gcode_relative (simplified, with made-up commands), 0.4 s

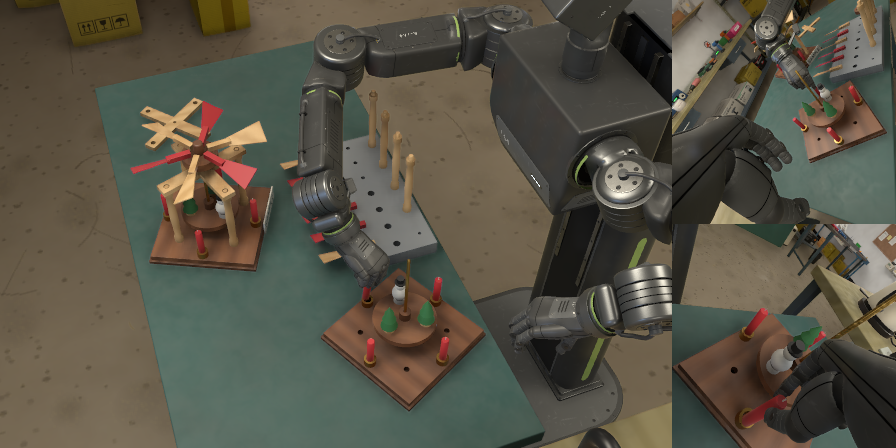R 438 70 95, 2 -5 -100, -60 80 -5, 3, tips 13 28 104, 13 49 106, 6 38 53, -8 36 47, -18 35 43. L 295 372 264, 0 0 -100, -71 70 -1, 36, tips 12 -15 104, 18 -63 105, 3 -64 105, -10 -64 102, -23 -66 92. Base. Camera 764 866 1233, -21 -62 -75, -94 33 -1

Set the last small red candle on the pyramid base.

T1 G91 G1 X0.8 Y-0.1 Z0.2 A2.2 B2.1 C0.1 S0.0
T2 G91 G1 X0.0 Y0.0 Z0.0 A0.0 B0.0 C0.0 S35.9
